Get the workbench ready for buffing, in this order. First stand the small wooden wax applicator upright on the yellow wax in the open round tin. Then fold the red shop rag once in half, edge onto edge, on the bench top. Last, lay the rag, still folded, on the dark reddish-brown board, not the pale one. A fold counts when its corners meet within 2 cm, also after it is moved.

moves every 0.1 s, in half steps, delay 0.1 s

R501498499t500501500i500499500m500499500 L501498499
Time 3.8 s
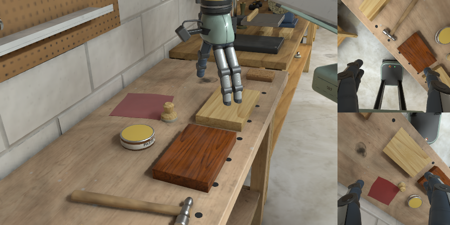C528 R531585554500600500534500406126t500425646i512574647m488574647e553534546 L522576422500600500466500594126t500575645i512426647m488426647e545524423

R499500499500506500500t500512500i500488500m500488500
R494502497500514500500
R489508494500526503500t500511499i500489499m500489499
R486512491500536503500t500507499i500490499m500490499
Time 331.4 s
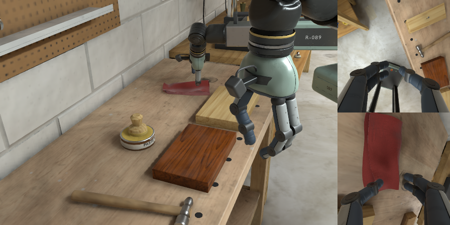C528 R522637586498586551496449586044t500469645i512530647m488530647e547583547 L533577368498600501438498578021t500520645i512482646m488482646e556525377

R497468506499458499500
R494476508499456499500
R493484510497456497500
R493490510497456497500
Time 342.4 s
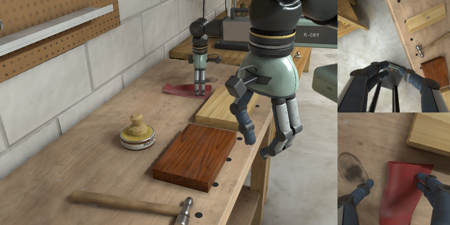C528 R526648584501600508487509401093t500447645i512558646m488558646e548586567 L534577368498600501438498578021t500520645i512482646m488482646e556525377

R501494504i500494501
hold
R500492503
R500490503m500499500
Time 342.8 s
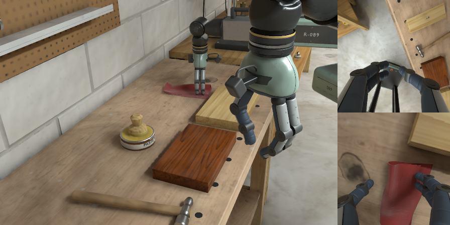C528 R526648585501600508487509401088t500447645i512553647m488553646e548586568 L533577368498600501438498578021t500520645i512482646m488482646e556525377

R500486503
R501480501
R501474499
R501470499
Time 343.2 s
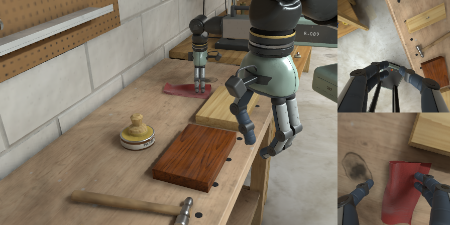C528 R526645585501600508487509401088t500447645i512552647m488553646e548583568 L533577368498600501438498578021t500520645i512482646m488482646e556525377

R501476499
hold
hold
R500498500
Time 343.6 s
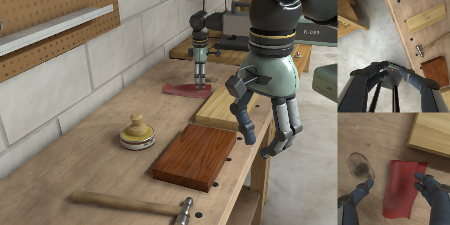C528 R526642585501600509487509401088t500447645i512552647m488552646e548581568 L533577368498600501438498578021t500520645i512482646m488482646e556525377

hold
R499496499t500505500i500494500m500494500
R496486501500502500500t500511500i500488500m500487500
R489476503497504500500i500488500
R471478511494512503500t500508500i500488500m500488500
R456488517491520503500t500505500i500488500m500488500
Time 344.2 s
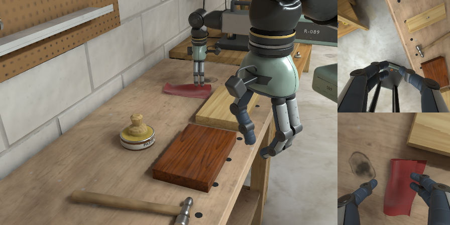C528 R524639586501600507485507401066t500457645i512541647m488540646e546579569 L534577368498600501438498578021t500520645i512482646m488482646e556525377

R441496522489526503500t500504500i500489500m500490500
R439500522486526502500t500509500i500495500m500495500
R446500518489522503500t500501500i500499500m500499500
R459500514491518503500t500505500i500497500m500497500
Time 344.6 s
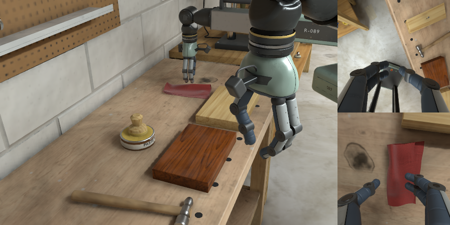C528 R514639589501600500470500405051t500464645i512532647m488532646e536578577 L533577368498600501438498578021t500520645i512482646m488482646e556525377

R477500508t500504500i500498500m500498500
hold
Rt500501500i500498500m500499500
Rt500505499i500495499m500495499
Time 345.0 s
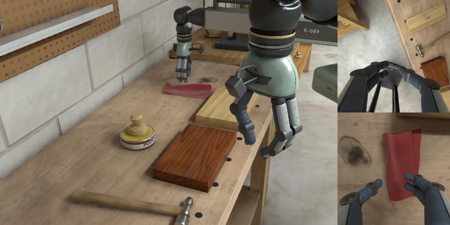C528 R511640590500600498466498406046t500467645i512530647m488530646e533579579 L533577368498600501438498578021t500520645i512482646m488482646e556525377

Rt500503500i500498500m500498500
R500500500t500502500i500501500m500501500
R501512499
R503528500m500502500
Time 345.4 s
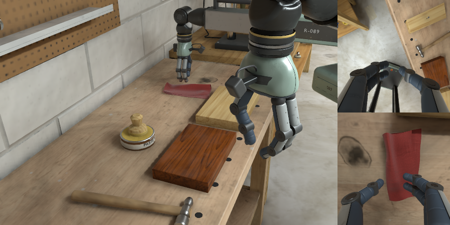C528 R511640590500600498466498406042t500470645i512529646m488529646e533579579 L533577368498600501438498578021t500520645i512482646m488482646e556525377

R504536499t500499500
R503536500
R503530500
R501526499
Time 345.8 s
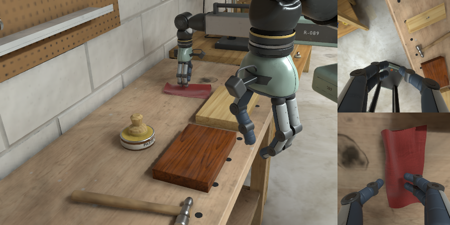C528 R512647590500600498466498406044t500469645i512530646m488530646e534584579 L533577368498600501438498578021t500520645i512482646m488482646e556525377

R501516499
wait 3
R500498500
R500500500
R500502500
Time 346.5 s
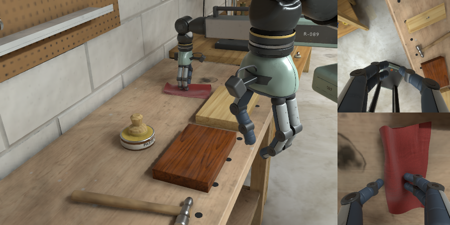C528 R512649590500600498466498406044t500469645i512530646m488530646e534586579 L533577368498600501438498578021t500520645i512482646m488482646e556525377

R501504499
hold
hold
hold
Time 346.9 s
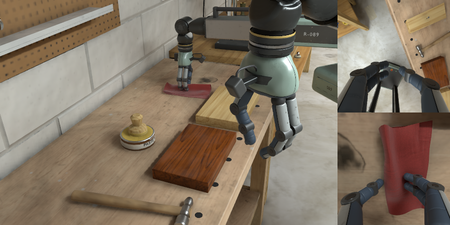C528 R512650590500600498466498406044t500469645i512529646m488530646e534587579 L534577368498600501438498578021t500520645i512482646m488482646e556525377

hold
R500502500
hold
Rm500500501
R501502499500500500500
Ri500501501
Rm500501501
Ri500502501
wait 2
R500502497t500505500i500495500m500495500
R499502496
R499502493i500495500m500494500
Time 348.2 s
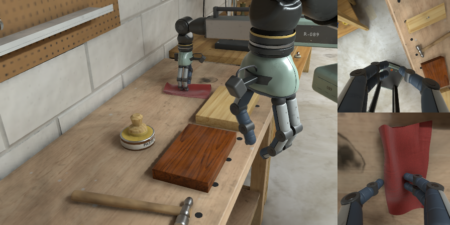C528 R512650590499600497466497406040t500471645i512528647m488528647e534587579 L534577368498600501438498578021t500520645i512482646m488482646e556525377

R499502493t500504500i500495500m500495500
R497502491t500504500i500495500m500495500
R497502491t500504500i500495500m500495500
R497502491t500504500i500495500m500495500
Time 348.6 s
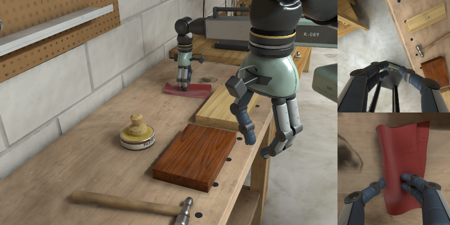C528 R511650589499600497466497406030t500476645i512523647m488523647e533587578 L534577368498600501438498578021t500520645i512482646m488482646e556525377

R497502491t500504500i500495500m500495500
R497502489t500505500i500495500m500495500
R497502489i500495500m500495500
R497502489t500506500i500495500m500495500
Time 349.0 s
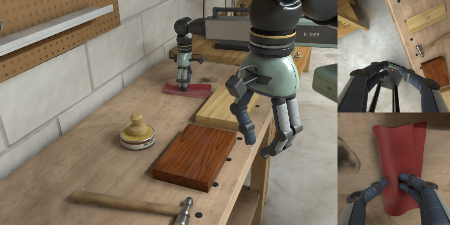C528 R511649588499600498466497406023t500478646i512519647m488518646e533587577 L534577368498600501438498578021t500520645i512482646m488482646e556525377

R496502490t500506500i500495500m500495500
Rt500506499i500495500m500495500
R497502494t500507499i500495500m500495500
Rt500502499i500495500m500495500
